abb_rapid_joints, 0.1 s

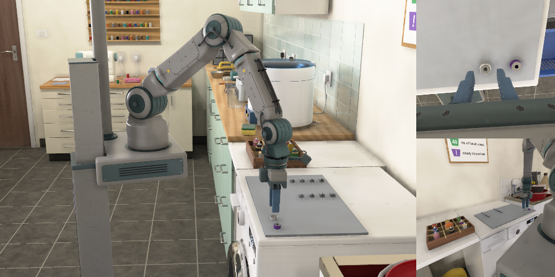R joints 45 46 -14 102 18 35 -55, 357 -427 54, 0 0 -100, -24 -97 0, 35. Torso joints 605. Base. Camera -199 -1643 624, 27 93 -27, 96 -28 0
MoveAbsJ [44.6,45.6,-14.2,101.7,17.7,34.6,-55.0], vmax, fine, tool0;
g_MoveTo 35.3;
Set_torso [604.5];
Set_base [0.0,0.0,0.0];

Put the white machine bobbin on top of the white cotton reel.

MoveAbsJ [44.8,46.6,-13.8,101.6,17.9,33.8,-55.2], vmax, fine, tool0;
